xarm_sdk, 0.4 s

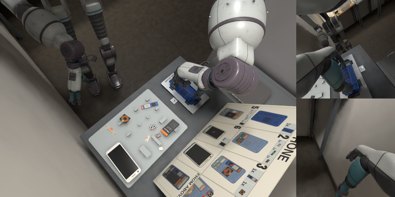R 335 -122 572, 0 1 -100, 82 -57 0, 119, tips 21 -14 152, 30 130 154, 6 130 154. L 625 306 880, 7 4 -100, 91 42 8, 53, tips 21 -8 153, 21 -108 154, 9 -54 93. Base. Camera 832 25 1482, -33 19 -93, 38 92 5
right.set_servo_cartesian([335.0, -121.7, 572.0, -179.8, -0.4, 55.4])
right.set_gripper_position(850)
right.move_thumb(21.3, -13.6, 151.9)
right.move_index(29.9, 129.6, 153.6)
right.move_middle(5.8, 130.3, 154.5)
left.set_servo_cartesian([625.0, 306.1, 879.7, 175.3, -0.2, 114.7])
left.set_gripper_position(376)
left.move_thumb(21.5, -7.9, 153.2)
left.move_index(20.9, -108.0, 153.9)
left.move_middle(8.7, -54.0, 92.8)
base.move(0.0, 0.0, 0.0)

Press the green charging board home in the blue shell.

right.set_servo_cartesian([337.2, -121.3, 572.6, -179.8, -0.4, 55.4])
right.move_thumb(21.2, -13.5, 151.9)
right.move_index(30.0, 129.5, 153.6)
right.move_middle(5.7, 130.2, 154.5)
left.set_servo_cartesian([628.0, 303.3, 889.1, 173.2, -0.3, 114.9])
left.set_gripper_position(379)
left.move_thumb(21.9, -8.2, 153.2)
left.move_index(21.3, -108.2, 154.9)
left.move_middle(8.7, -54.0, 92.9)
base.move(-0.1, 0.2, 0.0)
